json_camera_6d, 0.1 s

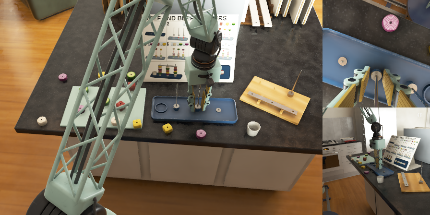R 155 -11 1293, 1 65 76, -99 13 -10, 34. Camera 1018, -1 -65 -76
{"arm": {"position": [0.155, -0.011, 1.293], "rotation": [0.162, 0.750, -0.641, -0.987, 0.130, -0.097], "gripper": 0.034}}

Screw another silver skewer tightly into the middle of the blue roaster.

{"arm": {"position": [0.154, -0.010, 1.293], "rotation": [0.482, 0.665, -0.571, -0.876, 0.373, -0.305], "gripper": 0.034}}
